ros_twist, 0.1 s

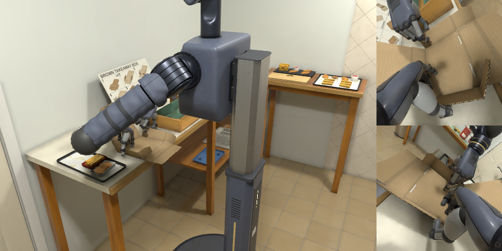R 430 -97 897, 0 7 -100, -3 100 7, 21, tips 18 23 104, 16 74 108, 6 43 74, -10 41 66, -22 39 59. L 423 79 882, -3 14 -99, -29 95 15, 59, tips 15 2 124, 15 -101 124, 6 -44 74, -10 -40 66, -21 -39 59. Base. Camera -469 1005 1591, 47 -77 -43, -86 -51 -2

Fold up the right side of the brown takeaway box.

right_twist: {linear: {x: -0.003, y: 0.073, z: 0.017}, angular: {x: 0.00, y: 0.00, z: 0.00}}
right_gripper: {position: 0.019}
right_thumb: {thumb_x: 0.000, thumb_y: 0.000, thumb_z: 0.000}
right_index: {index_x: 0.000, index_y: 0.000, index_z: 0.000}
right_middle: {middle_x: 0.000, middle_y: 0.000, middle_z: 0.000}
right_ring: {ring_x: 0.000, ring_y: 0.000, ring_z: 0.000}
right_little: {little_x: 0.000, little_y: 0.000, little_z: 0.000}
left_twist: {linear: {x: 0.000, y: 0.000, z: 0.000}, angular: {x: 0.00, y: 0.00, z: 0.00}}
left_gripper: {position: 0.061}
left_thumb: {thumb_x: 0.000, thumb_y: 0.000, thumb_z: 0.000}
left_index: {index_x: -0.003, index_y: 0.017, index_z: 0.008}
left_middle: {middle_x: 0.000, middle_y: 0.000, middle_z: 0.000}
left_ring: {ring_x: 0.000, ring_y: 0.000, ring_z: 0.000}
left_little: {little_x: 0.000, little_y: 0.000, little_z: 0.000}
cmd_vel: {linear: {x: 0.000, y: 0.000}, angular: {z: 0.00}}
